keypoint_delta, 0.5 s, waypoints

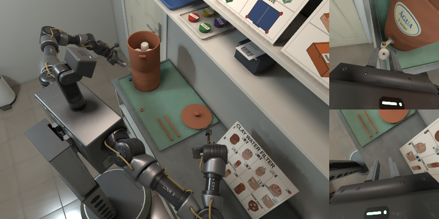R 182 1059 518, -9 87 49, 98 0 19, 26. L -282 1196 1258, 63 77 9, 15 0 -99, 29. Base. Camera 1317, 1 81 58, 100 -1 0

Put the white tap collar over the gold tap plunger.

R500499500500501499500501499 L524503503498502507499502495 B500500500
